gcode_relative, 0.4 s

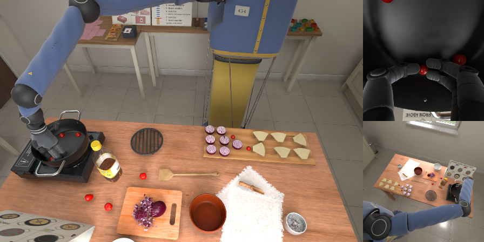R 839 -848 115, 19 -6 -98, 21 98 -2, 13, tips 0 -20 159, 15 15 159, -15 18 161. Base. Camera 1222 -150 970, -63 -13 -77, -17 98 -3

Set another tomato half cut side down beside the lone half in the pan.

G91 G1 X0.0 Y0.0 Z0.0 A0.0 B0.0 C0.0 S15.7
M100 (thumb) 0.0 -4.1 1.2
M100 (index) 0.0 2.0 -0.5
M100 (middle) 0.0 5.9 1.6
